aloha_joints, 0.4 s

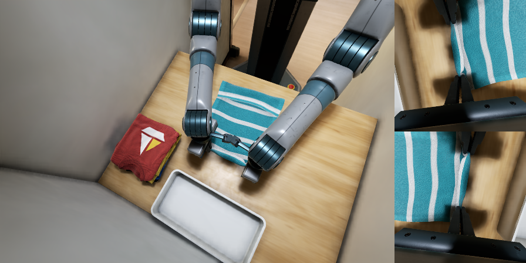R joints 25 0 -16 71 9 -95 -67, 613 -141 21, 0 4 -100, 99 -15 0, 4. L joints 34 -6 -27 56 14 -89 -73, 637 29 23, -1 -5 -100, -99 15 1, 7. Torso joints 920. Camera 789 -23 812, -27 -21 -94, -31 94 -12
[0.592, -0.096, -0.479, 0.986, 0.239, -1.546, -1.272, 0.05, 0.440, 0.003, -0.271, 1.245, 0.152, -1.656, -1.162, 0.03, 0.920]

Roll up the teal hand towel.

[0.458, -0.038, -0.504, 1.278, 0.190, -1.547, -1.228, 0.05, 0.324, 0.025, -0.302, 1.467, 0.093, -1.626, -1.125, 0.00, 0.920]
